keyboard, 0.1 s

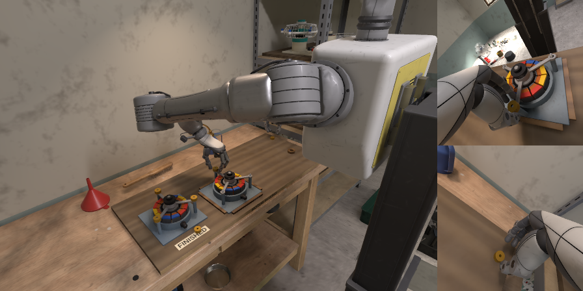R 285 639 1348, -1 100 0, -67 -1 74, 38, tips 14 23 134, 26 78 135, 7 78 136, -11 43 71. L -40 605 937, -1 100 0, -97 -1 23, 29, tips 15 -28 134, 26 -73 136, 6 -73 135, -11 -44 69. Base. Camera 709, -2 47 88, 100 4 0

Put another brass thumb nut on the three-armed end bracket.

L> s1 q11
